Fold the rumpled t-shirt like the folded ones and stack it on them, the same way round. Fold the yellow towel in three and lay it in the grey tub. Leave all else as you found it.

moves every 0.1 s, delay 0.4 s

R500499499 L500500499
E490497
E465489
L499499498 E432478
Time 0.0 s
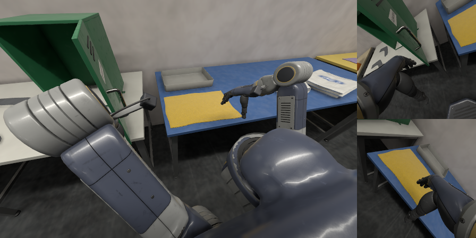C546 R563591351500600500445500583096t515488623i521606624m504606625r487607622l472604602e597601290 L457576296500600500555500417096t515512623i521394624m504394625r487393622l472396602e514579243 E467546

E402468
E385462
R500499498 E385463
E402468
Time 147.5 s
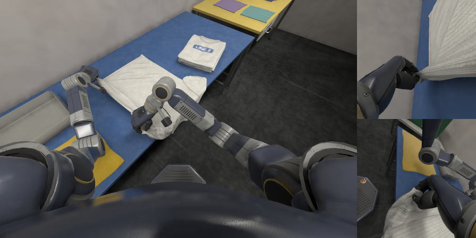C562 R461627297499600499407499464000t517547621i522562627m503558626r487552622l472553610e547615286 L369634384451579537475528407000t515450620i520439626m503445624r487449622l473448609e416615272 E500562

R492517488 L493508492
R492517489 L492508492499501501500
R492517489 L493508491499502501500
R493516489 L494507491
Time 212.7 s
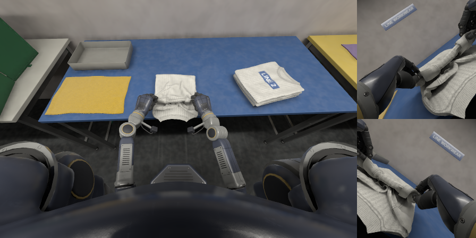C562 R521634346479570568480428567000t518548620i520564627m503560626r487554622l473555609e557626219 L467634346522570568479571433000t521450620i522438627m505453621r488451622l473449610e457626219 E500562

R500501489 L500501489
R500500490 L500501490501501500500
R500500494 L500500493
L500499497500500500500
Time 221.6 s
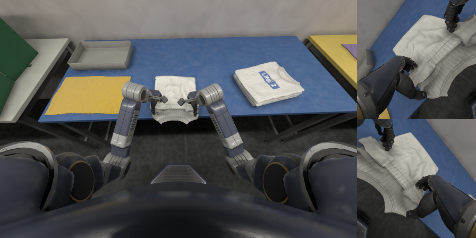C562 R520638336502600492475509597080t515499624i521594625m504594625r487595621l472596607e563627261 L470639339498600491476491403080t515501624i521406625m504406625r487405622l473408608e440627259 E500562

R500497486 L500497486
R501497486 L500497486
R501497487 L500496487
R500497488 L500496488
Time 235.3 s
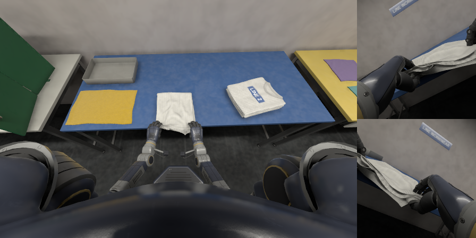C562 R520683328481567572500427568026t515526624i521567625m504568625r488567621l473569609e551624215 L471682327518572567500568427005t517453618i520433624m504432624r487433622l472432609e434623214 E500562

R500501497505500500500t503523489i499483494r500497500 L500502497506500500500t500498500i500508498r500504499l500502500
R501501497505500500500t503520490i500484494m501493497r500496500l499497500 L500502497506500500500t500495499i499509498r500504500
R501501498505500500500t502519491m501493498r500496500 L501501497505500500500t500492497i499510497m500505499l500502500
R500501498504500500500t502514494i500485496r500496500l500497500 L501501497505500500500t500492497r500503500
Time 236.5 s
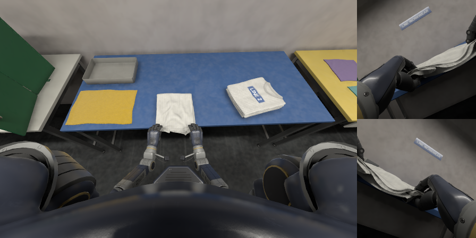C562 R520682326480554582500416555006t516539622i521561625m504561625r487559622l473558609e552626219 L471682324518558579500580441008t516460622i521438625m504436625r488439622l473439609e434624218 E500562

Rl500499500
Rt500501500l500499500 Lr500503500l500501500
hold
Rt500501500
Rt500501500r500498500 L500500499t500494498i500504499m501502499
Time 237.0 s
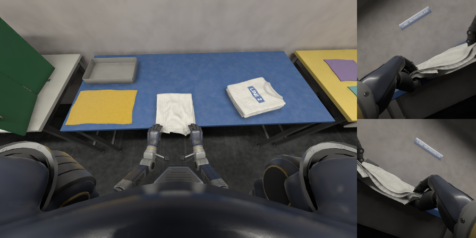C562 R520682326480554582500416555010t516535624i521559626m504560625r487557622l473556609e552626219 L471682324518559579500580441013t516465624i521438625m504436625r487440623l473440609e434624218 E500562

Rt499500500i500500499r500501500l500503500 Lt501485495i500508498m501505499
Rt499499500r500503499l500505500 Lt502477490i499513495m501507497
Rt499501500i500499500r501501499l500504500 Lt502479491
Rt501508498i500496499m500498499r500497499l500498500 Lt504469483i499520492m500511496r500503499
Rt503525491i499488496m500494498r500496500 Lt505466480i499522491m500511496
R500500499t505538480i499480491m500489495r500496500 L500502498500501500500t505466479i499523490m500512495l500501500
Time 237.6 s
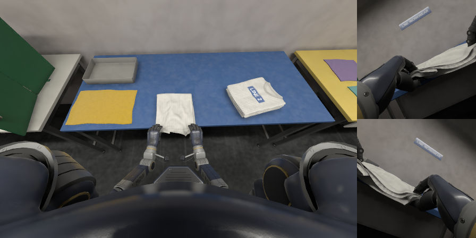C562 R520682326481554582500416555011t515534624i521560625m504560625r487559622l473560609e552626219 L471682324518558579500581441006t516459622i521439625m504437625r487440623l473440609e434624217 E500562

Rt505536479i499479490m500489495 Lt506466479i500524490r501504499
Rt505536478i499477489m501488495r501496499l500499500 Li503525490m501512495l500502500
Rt505537477i498476489 L500502499
Rr501492496l500499500 Lt506466479i499526489m501513495r500504499
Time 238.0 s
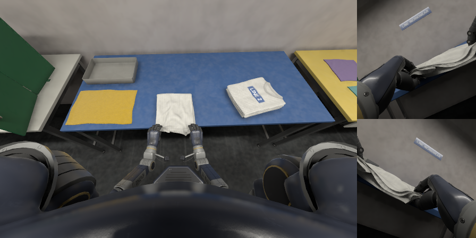C562 R520682326480554582500416555003t516541623i521559625m504559625r487558623l473557609e552626219 L471682324519558580499581441004t513457622i516438625m504438625r487440623l473441609e434624217 E500562

R500501499i498475489m500487494l500499500 Lt504465478r501508497l500501500
Rt505537477l500499500 L501501498
R500501499r501494498 Lr501508497
R500500499m500487494r501495498l500499500
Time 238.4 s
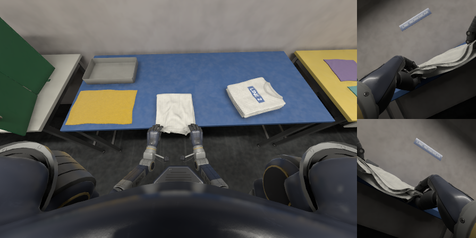C562 R520682326481553582500416554003t516541623i522559625m505559625r487556622l473556609e552626219 L471682324519558580500581441004t518457622i525439625m505438625r487441623l473442609e434624217 E500562

Rt505538476i496474488 L500501499m500513495
hold
hold
R500500499 Ll500501500
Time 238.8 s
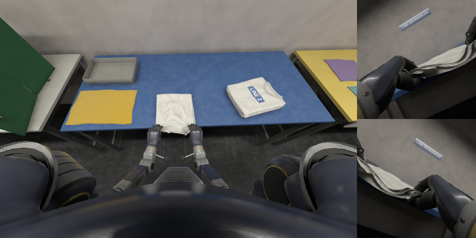C562 R520682326481554582500416555003t517541623i523559626m504559625r488555621l473555609e552626218 L471682324519558580499581441003t517457622i524439626m505439625r487443622l473443609e434624217 E500562

R500496500499500500500 L500497500
R500492501498500500500 L500492502498499499500i496526489e495498497
R500489501498500500500l500499500 L499490502r501506498
R500488502498500500500m501487494 L499489502499500500500t505465478m501513494
R500488502498500500500 L500489503499500500500i498527488
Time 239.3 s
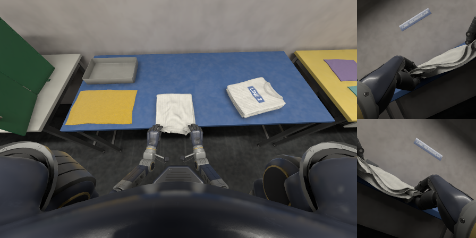C562 R520681326481554582500416555003t517541623i522559626m504558625r488555621l473555609e552625217 L471681324519558579499581441003t517457622i524439626m504439625r487444622l473444609e434624217 E500562

R500488502498500500500 L500488503t505464478r500505498
R500488502498500500500t505539476 L500488503499500500500l500501500
R500488502498500500500 L500488504498500500500
R500487504497500500500 L500487505498500499500t505464477
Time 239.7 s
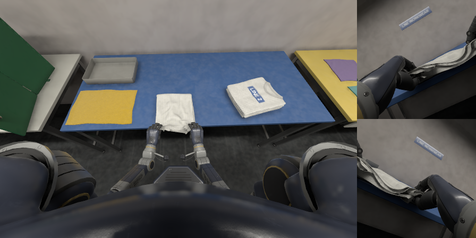C562 R520676327481557580500419558003t517541623i522559626m504558625r488554621l473554609e551624214 L471676325519560578500579439002t516457622i521439626m505440625r488446621l473444609e432623215 E500562

R500486506496501500500 L500487506497500499500i500528487r501504498
R501486506496501501500 L499487506497500500500m500513494
R500487506497500501500 L499487507497499500500t505464477
R500487506497500500500 L500487507497499500500
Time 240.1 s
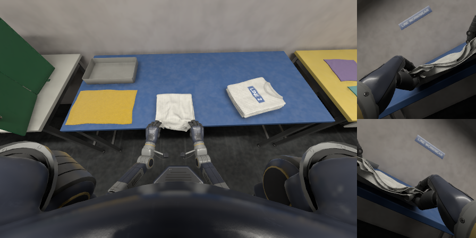C562 R520672328480560578500420561003t517541623i522559626m504558625r488554621l473554609e551623211 L471672327519561577500578437002t516456622i519438626m505440625r487448621l472445609e432622212 E500562

R500486507496500500500 L500486507497500500500
R500486507496500500500 L500486506497500500500
R500488505497500500500 L500487506497500500500
R500493502498500500500 L500492503
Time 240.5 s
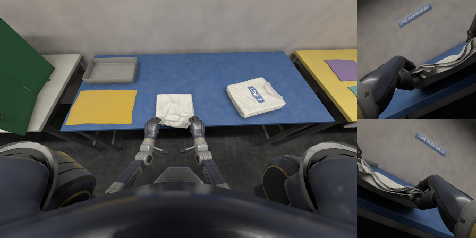C562 R520666331481564574500424565003t517541623i522559626m504558625r488554621l473554609e550622209 L471667330519565574501575434002t518456622i523439626m505440625r488449620l472445609e433621211 E500562

hold
R500499500
hold
hold
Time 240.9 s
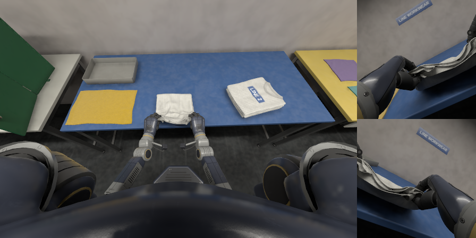C562 R520661334481568570500428570003t517541623i522559626m504558625r488554621l473554609e549622209 L471661333519568570501572430002t518456622i523439626m505441625r488449620l472445609e435621210 E500562

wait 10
R501498499 L500498500
R501494499e500494500 L500494500e500494500
R500488499e500487500 L500487499e499487500
R500481499e500482500 L501480499e500481500
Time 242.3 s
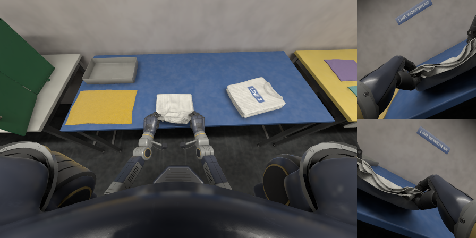C562 R519661334481568571500428570003t517541623i522559626m504558625r488554621l473554609e549622209 L471661333519568571501572430002t518456622i523439626m505441625r488449620l472445609e435621210 E500562

R500475499e500479499 L501475499e501479498
R500474499e499478498 L500474499e501478498
R500476499e499479499 L500477499e501479498
R501479499e500480500 L500479499e500480499
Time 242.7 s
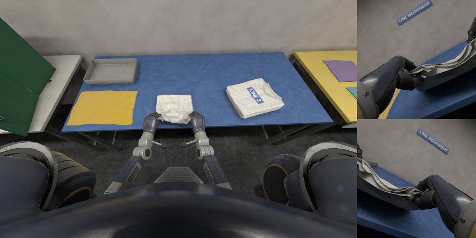C562 R520660334481568571500428570003t517541623i522559626m504558625r488554621l473554609e549623209 L471660333519568571501572430002t518456622i523439626m505441625r488449620l472445609e435622210 E500562

R500480499e501480500 L500480499e499480500
R500480499e500480500 L500480499e500480500
R500480500e500480501 L500481499e500480500
R501479499e500480500 L500480499e500480500
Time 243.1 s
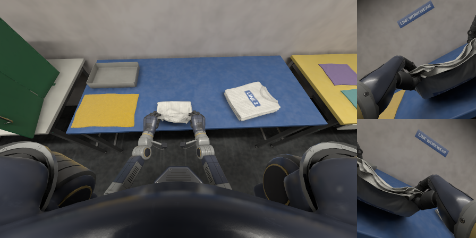C562 R520659334481568570500428570003t517541623i522559626m504558625r488554621l473554609e548621208 L471659333519568570501572430002t518456622i523439626m505441625r488449620l472445609e435621209 E500562

R500480499e500480500 L500479499e500480500
R500483499e500481501 L500482499e499480501
R501488499e501483502 L501488499e498483503
hold
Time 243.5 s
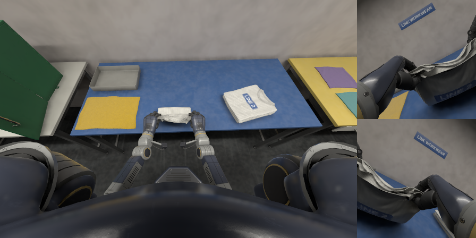C562 R520659334481568571500428570003t517541623i522559626m504558625r488554621l473554609e549621208 L471659333519568570501572430002t518456622i523439626m505441625r488449620l472445609e435621209 E500562

hold
hold
hold
R500499499 L500499499
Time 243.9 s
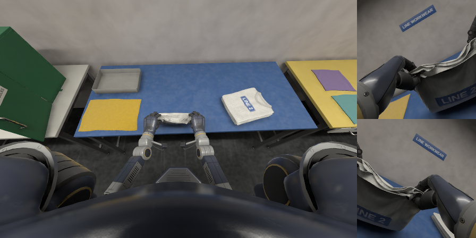C562 R520661334481568570500428570003t517541623i522559626m504558625r488554621l473554609e549622209 L471661333519568570501572430002t518456622i523439626m505441625r488449620l472445609e435621210 E500562

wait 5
R500493502496500500500 L500494502496500500500
R499488505493500500500 L499488504493500501500
R500486505492500500500 L499486504492500501500
R500486505492500500500 L500485504492501500500
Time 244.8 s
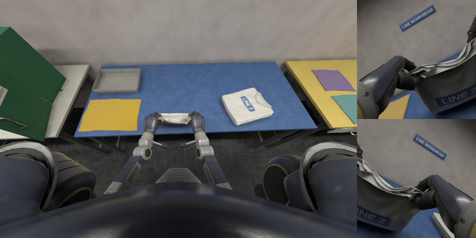C562 R520661334481568571500428570003t517541623i522559626m504558625r488554621l473554609e549622209 L471661333519568570501572430002t518456622i523439626m505441625r488450620l472445609e435621210 E500562

R499486505492500500500i497473488 L501485505492501500500
R499486505492500500500 L501486505492500500500
R500486506492500500500m500487494 L500485506492500500500
R500486506492500501500t505540475i498473487l500499500 L499485506492500500500e530502513
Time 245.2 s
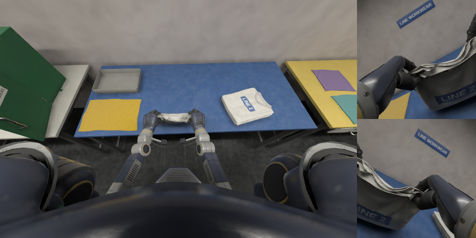C562 R519656336481575563500436577003t517541623i522559626m504558625r488554621l473554609e544621210 L470657335519575563500564423002t518456622i523439626m505441625r488450620l472445609e445622208 E500562

R499485506492500501500m501487494 L498485506492500500500e521503515
R499485506492500500500 L498485505492500500500e511504517
R499486506492500500500 L499486505492501500500e503506518
R499486504493500500500 L498486505492500500500
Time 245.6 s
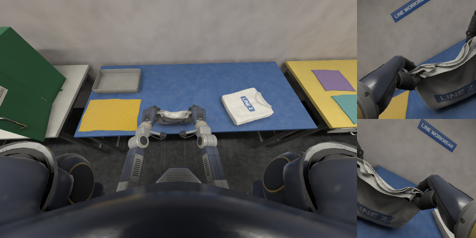C562 R519650339481584552500448585002t516540623i521558626m503557625r488553620l473553609e536621213 L471650337519583552500553415002t518457622i523439626m505441625r488450620l472445609e461622212 E500562

R497485500493501500500 L495485503492501500500
R494484496493503501500e489499509 L493484500493502500500
R493483494494503501500 L493483499494503500500
R492483493494503500500 L492483499494503501500
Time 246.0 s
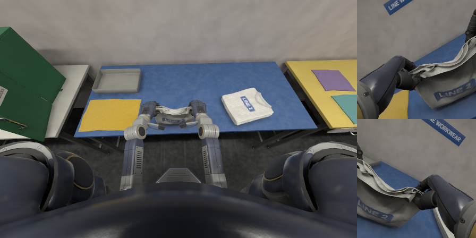C562 R518645341481589542500457590002t516540623i522558626m505557625r488553620l473553609e533623220 L470645339519589542499543410002t518457622i523439626m505441625r488450620l472445609e463625219 E500562

R492483494494503500500 L493483500494503501500
R493484495494503501500 L493483500494504500500
R493484495494503501500 L493483500494504500500
R493484495494503500500 L493483501494503500500
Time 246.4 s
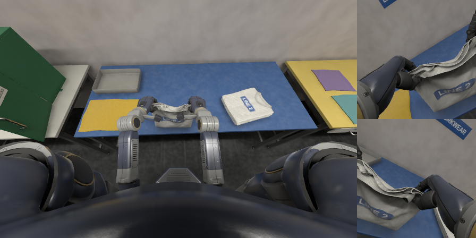C562 R515637339482593532505468595002t516540623i522558626m505557625r488553620l473553609e529623224 L467638340520593530495532405002t518457622i523439626m505441625r488450620l472445609e457628228 E500562

R493483494494503500500 L494483500493503501500
R493484493494503501500 L493484499494503501500
R490486491495504501500 L491486498496504500500
R488488488497505501500 L489488497497505500500
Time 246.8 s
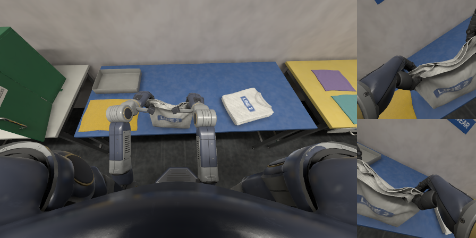C562 R512631337483596524510477597002t516540623i522558626m505557625r488553620l473553609e520620228 L463630340521596521490523403002t518457622i523439626m505441625r488450620l472445609e447630239 E500562

R486490486498505501500 L488490496497506501500
R486490485498505500500 L488490495497506501500
R486490486498506500500 L488489495498506500500
R486490486498506501500 L488490496498506500500
